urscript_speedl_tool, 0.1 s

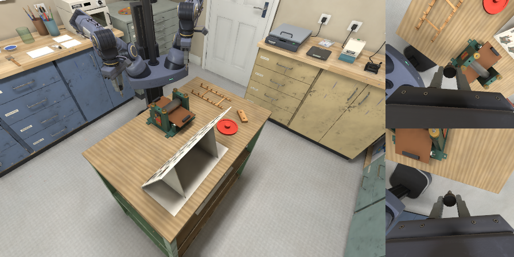R -334 546 754, 0 100 0, -29 0 -96, 29. L -17 485 925, 0 100 1, -6 1 -100, 28. Base. Camera 777, 3 74 67, 100 -4 0

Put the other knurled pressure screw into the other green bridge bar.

speedl(in_tool([0.000, 0.000, 0.000, 0.00, 0.00, 0.00]), a=5) # right
rq_move(210) # right
speedl(in_tool([0.000, 0.000, 0.000, 0.00, 0.00, 0.00]), a=5) # left
rq_move(211) # left
set_base([0.093, -0.209, -0.01])
